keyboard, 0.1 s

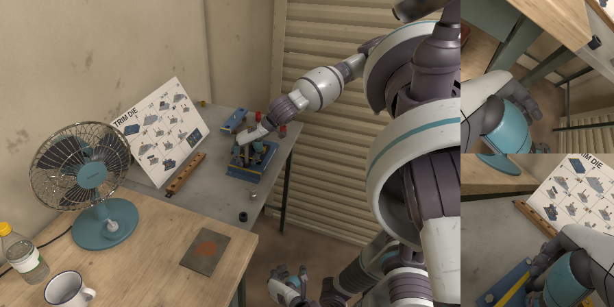R 36 780 938, -5 100 -2, -99 -5 9, 27, tips 21 34 153, 34 80 155, 9 81 155. L 167 917 546, 47 39 79, 84 -49 -25, 40, tips 21 -27 153, 30 -88 155, 6 -88 154. Base. Camera 1695, -2 62 78, 100 4 0

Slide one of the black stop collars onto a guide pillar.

R> r6 z17 thumb 0 -1 0
